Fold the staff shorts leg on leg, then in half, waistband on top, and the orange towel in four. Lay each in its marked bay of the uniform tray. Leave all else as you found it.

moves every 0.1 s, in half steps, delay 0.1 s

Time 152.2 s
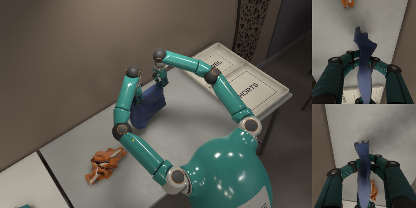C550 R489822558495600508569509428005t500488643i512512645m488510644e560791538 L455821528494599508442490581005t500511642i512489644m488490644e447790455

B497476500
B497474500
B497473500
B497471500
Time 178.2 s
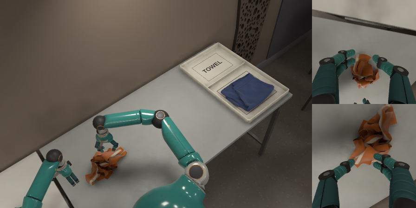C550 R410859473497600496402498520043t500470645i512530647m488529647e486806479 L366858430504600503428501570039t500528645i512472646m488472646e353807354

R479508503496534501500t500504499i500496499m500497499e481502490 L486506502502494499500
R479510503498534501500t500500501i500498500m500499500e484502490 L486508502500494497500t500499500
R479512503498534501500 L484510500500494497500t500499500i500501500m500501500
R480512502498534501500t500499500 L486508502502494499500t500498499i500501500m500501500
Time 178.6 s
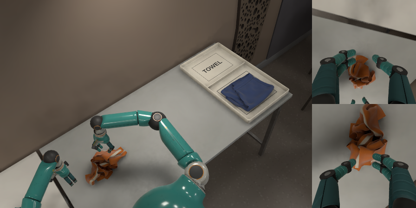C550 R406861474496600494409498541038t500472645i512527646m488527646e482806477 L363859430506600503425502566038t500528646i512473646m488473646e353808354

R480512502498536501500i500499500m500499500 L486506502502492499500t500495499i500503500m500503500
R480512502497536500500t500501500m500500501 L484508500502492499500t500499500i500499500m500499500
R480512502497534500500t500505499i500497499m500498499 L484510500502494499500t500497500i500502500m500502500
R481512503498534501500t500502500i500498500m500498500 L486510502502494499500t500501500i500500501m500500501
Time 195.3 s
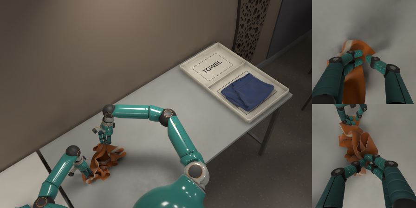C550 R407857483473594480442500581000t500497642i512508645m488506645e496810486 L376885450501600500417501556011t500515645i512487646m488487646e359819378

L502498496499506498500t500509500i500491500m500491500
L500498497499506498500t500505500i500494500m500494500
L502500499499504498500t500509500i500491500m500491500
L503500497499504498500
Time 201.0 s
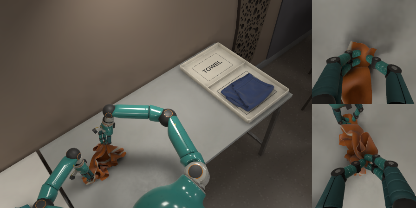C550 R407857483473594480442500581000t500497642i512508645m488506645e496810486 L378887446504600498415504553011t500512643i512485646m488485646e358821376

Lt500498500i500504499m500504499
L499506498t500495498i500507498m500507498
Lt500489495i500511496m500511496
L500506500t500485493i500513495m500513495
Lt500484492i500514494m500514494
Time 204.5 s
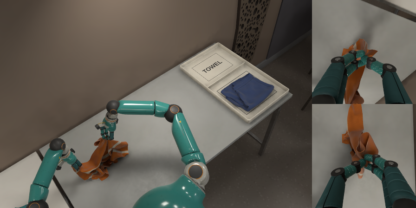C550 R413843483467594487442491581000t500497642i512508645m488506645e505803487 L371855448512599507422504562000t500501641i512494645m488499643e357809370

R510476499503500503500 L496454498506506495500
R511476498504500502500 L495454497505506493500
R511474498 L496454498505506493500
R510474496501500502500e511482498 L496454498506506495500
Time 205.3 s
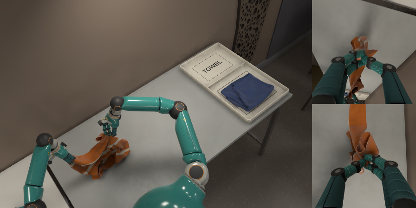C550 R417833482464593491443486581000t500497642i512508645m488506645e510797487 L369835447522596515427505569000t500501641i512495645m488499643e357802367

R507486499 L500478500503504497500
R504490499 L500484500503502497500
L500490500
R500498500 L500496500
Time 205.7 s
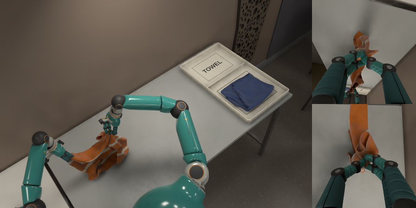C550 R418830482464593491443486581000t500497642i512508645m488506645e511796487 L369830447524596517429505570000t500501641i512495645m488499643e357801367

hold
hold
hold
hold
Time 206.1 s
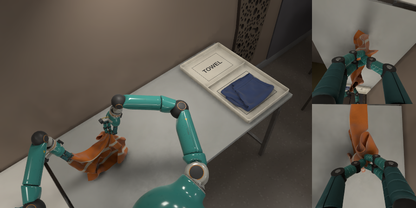C550 R418830482464593491443486581000t500496642i512508645m488506645e511796487 L369830447524596517429505570000t500501641i512495645m488499643e357801367

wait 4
Rt500516490i500483492m500486493
R503500503t500511494i500487494m500490495
R507500505t500507496i500490496m500493497
R509500508t500505498i500492497m500495498
R509500508t500503499i500494498m500496499
R511498506t500503499i500495498m500497499
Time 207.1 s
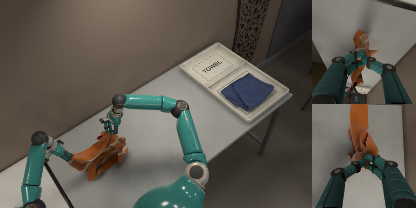C550 R420830483464593491443486581000t500496642i512508646m488507645e513796488 L369830447524596517429505570000t500501641i512495645m488499643e357801367

R511498506t500502499m500498499
R508500506t500502500i500496499
R508502506t500501500m500498499
R509500508
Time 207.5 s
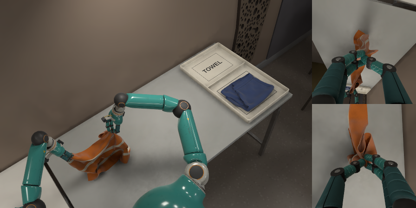C550 R422830484464593491443486581000t500495643i512508646m488508646e515797488 L369830447524596517429505570000t500501641i512495645m488499643e357801367

R511500506
R510500505
R508500506
R509500508i500497499
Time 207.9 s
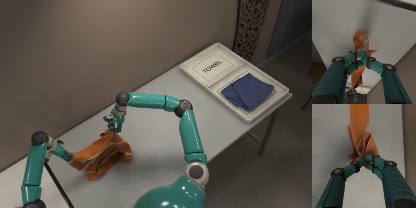C550 R424830486464593491443486581000t500494643i512508646m488508646e517797488 L369830447524596517429505570000t500501641i512495645m488499643e357801367

R509500508
R509500508
R509498508
R510498505
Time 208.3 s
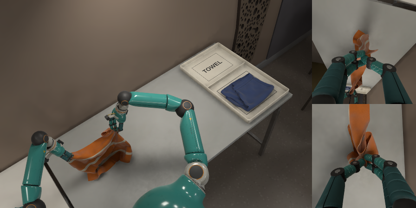C550 R426829488464593491443486581000t500494643i512508646m488508646e518797489 L369830447524596517429505570000t500501641i512495645m488499643e357801367

R510500505
R509500508
R509500508
R509500508
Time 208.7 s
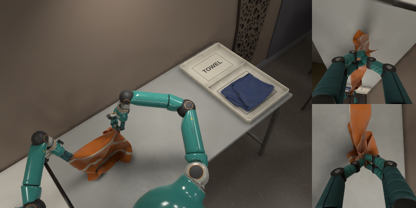C550 R428829489464593491443486581000t500494643i512508646m488508646e520798489 L369830447524596517429505570000t500501641i512495645m488499643e357801367

R510500505
R510500505
R508500506
R509500508
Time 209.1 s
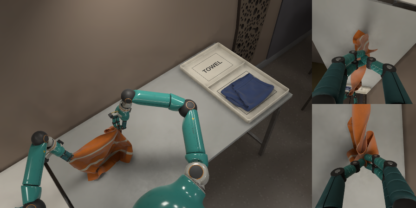C550 R430829490464593491443486581000t500494643i512508646m488508646e522798489 L369830447524596517429505570000t500501641i512495645m488499643e357801367

R509500508
R508500506
R510500505
R511500506
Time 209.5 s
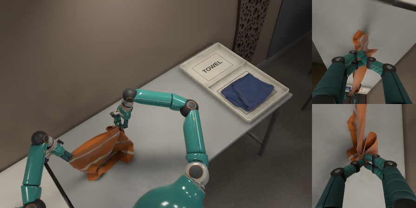C550 R432829492464593491443486581000t500494644i512507646m488508646e524798489 L369830447524596517429505570000t500501641i512495645m488499643e357801367

R509500508
R508500506
R508500506
R509500508
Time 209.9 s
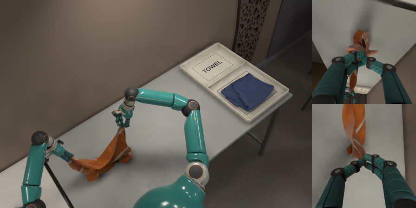C550 R434830493464593491443486581000t500494644i512507646m488508646e526798489 L369830447524596517429505570000t500501641i512495645m488499643e357801367

R509498508
R510500505
R510500505502500499500
R509500508
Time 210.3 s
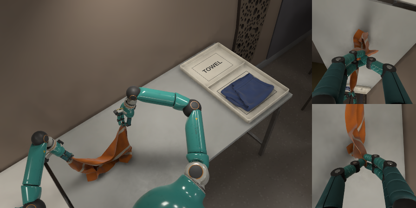C550 R436829494464593491443486581000t500494644i512507646m488508646e527799490 L369830447524596517429505570000t500501641i512495645m488499643e357801367

R509500508
R509500508
R508500506
R505500503
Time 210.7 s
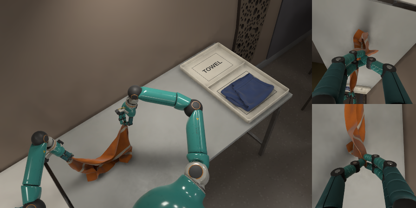C550 R438829496464593492443485581000t500494644i512507646m488508646e529799490 L369830447524596517429505570000t500501641i512495645m488499643e357801367

hold
hold
hold
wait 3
R503490503500500503500 L500488500503502500500
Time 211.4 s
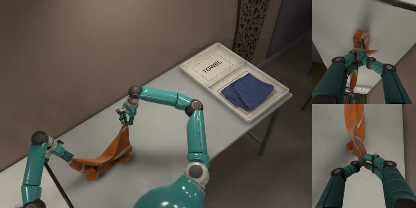C550 R439829496464593492443485581000t500494644i512507646m488508646e529799490 L369830447524596517429505570000t500501641i512495645m488499643e357801367

R505478506502500506500t500508497i500493497m500493498 L498476501507502502500
R511468509504500507500t500516492i500486494m500486494e514484495 L498464501511502506500
R512462511504500507500t500521487i500482490m500481491 L500458500514504507500
R512458511502498506500t500521486i500482490m500481490 L499456498514504507500
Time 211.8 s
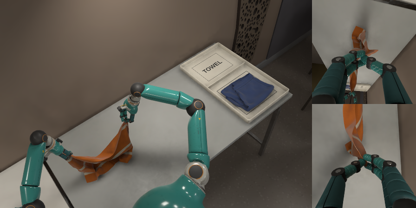C550 R440823498460591494444481580000t500496643i512505645m488506646e532796489 L369823447521595524431498572000t500501641i512495645m488499643e358799365

R512458511502498506500t500521487 L497456500514504507500
R511458512505500506500 L497456503515504505500
R512458511505500506500i500484492 L500456503514504504500
R512458511504500507500 L498456501512504505500
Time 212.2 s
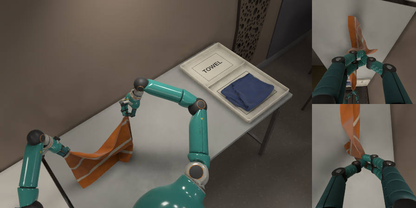C550 R443813501455589496444476579000t500498643i512503644m488506645e534794488 L368813448518592534434486573000t500501641i512495645m488499643e358796363

R512458511501500507500 L498458501510504505500
R512458511501500504500 L498458501508504503500
R511460512501498504500 L498458504508504503500
R511460512501498504500 L497458503508504503500
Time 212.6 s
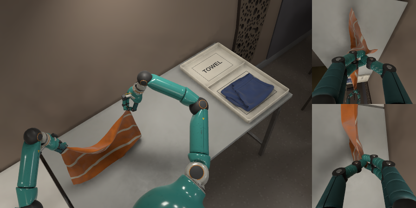C550 R445805503452588496445473579000t500498643i512503644m488506645e535792487 L368805448517591539436480574000t500501641i512495645m488499643e359793363

R511460509501500504500 L498460501508504503500
R509462508501500504500e502484493 L498464501507502502500
R508470509e499482493 L500470503506502500500i500517491
R507476508501500502500 L500478503506502500500
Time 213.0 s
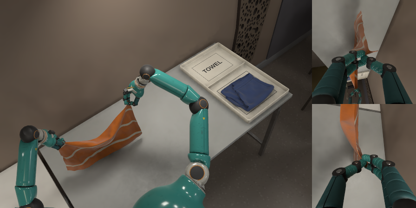C550 R447797505450586497445471578000t500498643i512503644m488506645e535789486 L368797449516589543438475574000t500501641i512495645m488499643e360790364

R504484505500500503500 L498484501504502502500
hold
R500498500
hold
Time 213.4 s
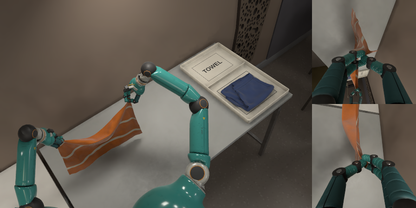C550 R448795505449586496445470578000t500498643i512503644m488506645e535788485 L368795449516588544439474574000t500501641i512495645m488499643e360789364

hold
hold
hold
hold
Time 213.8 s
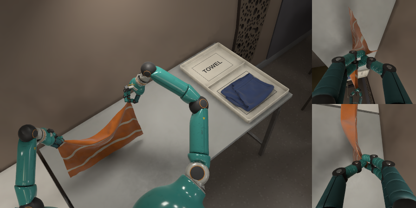C550 R448795505449586496445470578000t500498643i512503644m488506645e534788485 L368795449516588544439474574000t500501641i512495645m488499643e360789364

hold
hold
hold
Rm500482491
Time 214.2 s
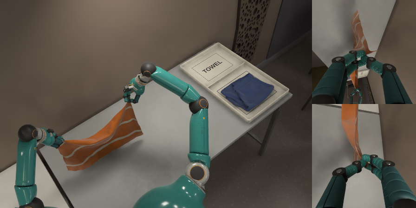C550 R448795505449586496445470578000t500498643i512503644m488506645e534788485 L368795449516588544439474574000t500501641i512495645m488499643e360789364

hold
hold
hold
hold
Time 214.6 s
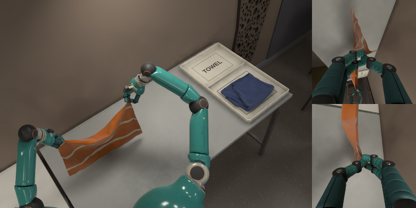C550 R448795505449586496445470578000t500498642i512503645m488505645e534788485 L367795449516588544439474574000t500501641i512495645m488499643e360789364

hold
hold
hold
hold
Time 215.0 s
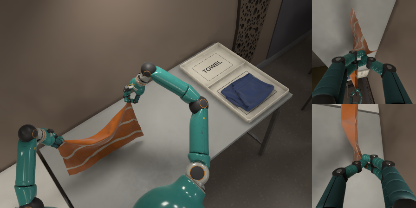C550 R448795505449586496445470578000t500498642i512503645m488505645e534788485 L368795449516588544439474574000t500501641i512495645m488499643e360789364

hold
Ri500484491
hold
hold
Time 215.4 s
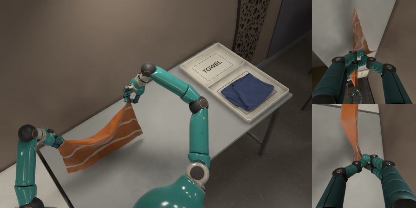C550 R448795505449586496445470578000t500498642i512503645m488505645e534788485 L368795449516588544439474574000t500501641i512495645m488499643e360789364

hold
hold
hold
hold
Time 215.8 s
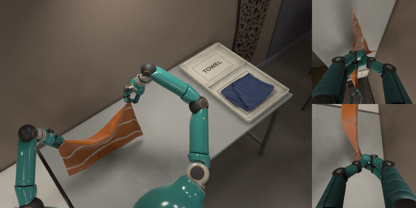C550 R448795505448586496445470578000t500498642i512503645m488505645e534788485 L367795449516588544439474574000t500501641i512495645m488499643e360789364

hold
hold
hold
hold
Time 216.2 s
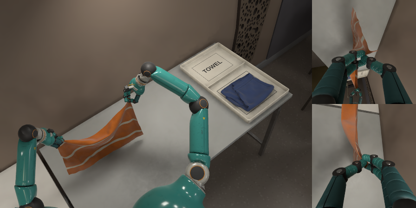C550 R448795505449586496445470578000t500498642i512503645m488505645e534788485 L368795449516588544439474574000t500501641i512495645m488499643e360789364

hold
hold
hold
hold
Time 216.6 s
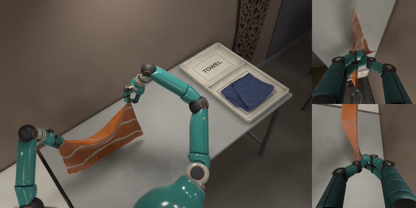C550 R448795505449586496445470578000t500499642i512503645m488505645e534788485 L368795449516588544439474574000t500501641i512495645m488499643e360789364

hold
hold
hold
hold
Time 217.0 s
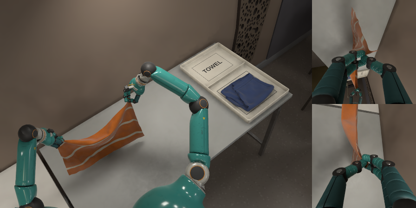C550 R448795505449586496445470578000t500499642i512503645m488505645e534788485 L368795449516588544439474574000t500501641i512495645m488499643e360789364

hold
hold
hold
hold
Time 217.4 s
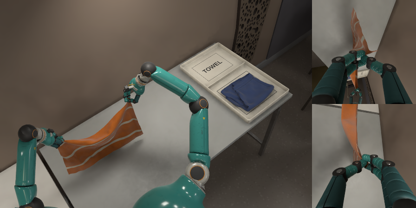C550 R448795505449586496445470578000t500499642i512503645m488505645e534788485 L368795449516588544439474574000t500501641i512495645m488499643e360789364

hold
hold
hold
hold
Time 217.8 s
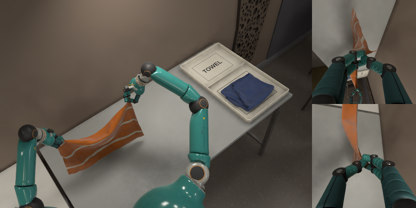C550 R448795505449586496445470578000t500499642i512503645m488505645e534788485 L368795449516588544439474574000t500501641i512495645m488499643e360789364

hold
hold
hold
hold
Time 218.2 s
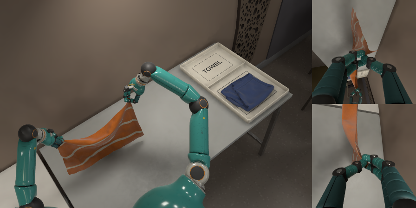C550 R448795505449586496445470578000t500499642i512504645m488505645e534788485 L368795449516588544439474574000t500501641i512495645m488499643e360789364

hold
hold
hold
hold
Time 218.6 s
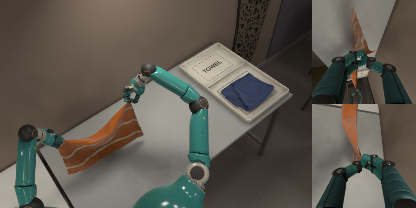C550 R448795505449586496445470578000t500499642i512504645m488505645e534788485 L368795449516588544439474574000t500501641i512495645m488499643e360789364

hold
hold
hold
hold
